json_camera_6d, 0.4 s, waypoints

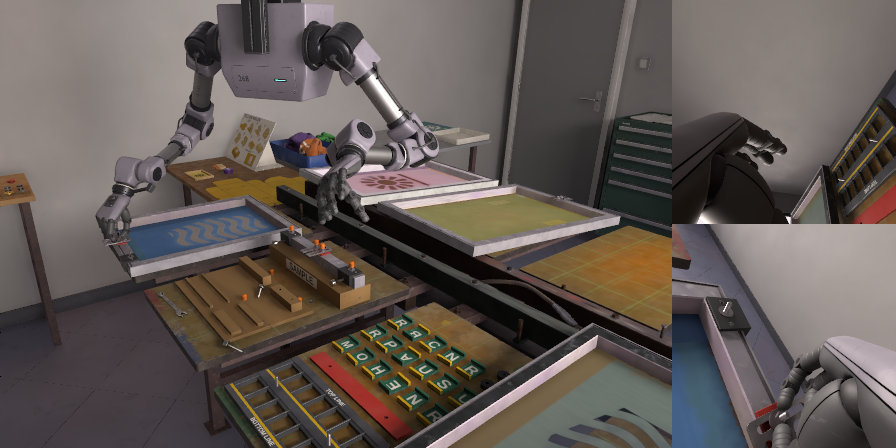R -662 49 1604, 1 93 37, -38 35 -86, 4, tips 15 33 109, 22 60 110, 5 44 69, -11 40 62, -27 39 55. L 19 -16 1098, 29 91 -30, 71 0 70, 96, tips 15 12 123, 26 -105 124, 5 -106 125, -16 -106 122, -40 -102 103. Base. Camera 668, 0 -93 -36
{"right": {"position": [-0.662, 0.049, 1.604], "rotation": [0.925, 0.135, -0.355, -0.380, 0.346, -0.858], "gripper": 0.004, "thumb": [0.015, 0.033, 0.109], "index": [0.022, 0.060, 0.110], "middle": [0.005, 0.044, 0.069], "ring": [-0.011, 0.040, 0.062], "little": [-0.027, 0.039, 0.055]}, "left": {"position": [0.019, -0.016, 1.098], "rotation": [-0.635, 0.419, 0.650, 0.715, -0.001, 0.699], "gripper": 0.096, "thumb": [0.015, 0.012, 0.123], "index": [0.026, -0.105, 0.124], "middle": [0.005, -0.106, 0.125], "ring": [-0.016, -0.106, 0.122], "little": [-0.040, -0.102, 0.103]}, "base": [0.000, 0.000, 0.000]}

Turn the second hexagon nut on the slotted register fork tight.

{"right": {"position": [-0.662, 0.048, 1.602], "rotation": [0.988, 0.049, -0.144, -0.152, 0.362, -0.920], "gripper": 0.004, "thumb": [0.015, 0.033, 0.109], "index": [0.022, 0.059, 0.110], "middle": [0.005, 0.043, 0.074], "ring": [-0.011, 0.040, 0.065], "little": [-0.027, 0.037, 0.059]}, "left": {"position": [0.020, -0.016, 1.098], "rotation": [-0.634, 0.420, 0.649, 0.715, -0.001, 0.699], "gripper": 0.096, "thumb": [0.015, 0.012, 0.123], "index": [0.026, -0.105, 0.124], "middle": [0.005, -0.106, 0.125], "ring": [-0.016, -0.106, 0.122], "little": [-0.040, -0.102, 0.103]}, "base": [0.000, 0.000, 0.000]}
